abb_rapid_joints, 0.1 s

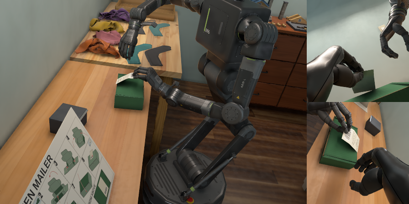R joints 35 83 -54 123 84 -42 -15, 350 -286 952, 0 0 -100, 65 76 0, 30, tips 15 24 124, 21 70 125, 4 69 125, -13 70 122, -27 72 109. L joints 9 14 -62 89 42 36 -22, 367 -125 929, 66 -71 -24, -25 9 -97, 0, tips 15 -41 124, 20 -51 125, 5 -54 124, -12 -55 121, -27 -49 109. Torso joints 375. Base. Camera 864 1051 1580, -39 -75 -53, -91 38 13
T_ROB_R: MoveAbsJ [35.0,82.6,-53.6,122.6,83.7,-41.6,-14.8], vmax, fine, tool0;
T_ROB_R: g_MoveTo 29.9;
T_ROB_R: Set_thumb [15.1,24.4,124.1];
T_ROB_R: Set_index [20.7,69.5,125.3];
T_ROB_R: Set_middle [3.9,68.9,125.1];
T_ROB_R: Set_ring [-12.5,70.2,121.8];
T_ROB_R: Set_little [-27.4,72.3,109.1];
T_ROB_L: MoveAbsJ [9.0,14.4,-62.1,89.3,42.2,36.4,-22.4], vmax, fine, tool0;
T_ROB_L: g_MoveTo 0.0;
T_ROB_L: Set_thumb [14.6,-40.6,123.6];
T_ROB_L: Set_index [20.3,-50.9,125.3];
T_ROB_L: Set_middle [4.6,-54.2,124.0];
T_ROB_L: Set_ring [-11.9,-54.8,121.2];
T_ROB_L: Set_little [-27.0,-49.4,109.4];
Set_torso [374.7];
Set_base [0.0,0.0,0.0];

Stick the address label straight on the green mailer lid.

T_ROB_R: g_MoveTo 30.2;
T_ROB_R: Set_thumb [15.2,24.2,124.0];
T_ROB_R: Set_index [21.5,69.2,125.3];
T_ROB_R: Set_middle [3.6,69.4,125.1];
T_ROB_R: Set_ring [-12.6,70.4,121.8];
T_ROB_R: Set_little [-27.3,72.2,109.1];
T_ROB_L: MoveAbsJ [8.0,15.1,-63.0,88.1,41.3,38.3,-21.8], vmax, fine, tool0;
T_ROB_L: g_MoveTo 0.2;
T_ROB_L: Set_thumb [15.6,-47.5,120.8];
T_ROB_L: Set_index [20.4,-44.4,122.6];
T_ROB_L: Set_middle [3.9,-52.1,123.0];
T_ROB_L: Set_little [-27.2,-49.7,109.4];
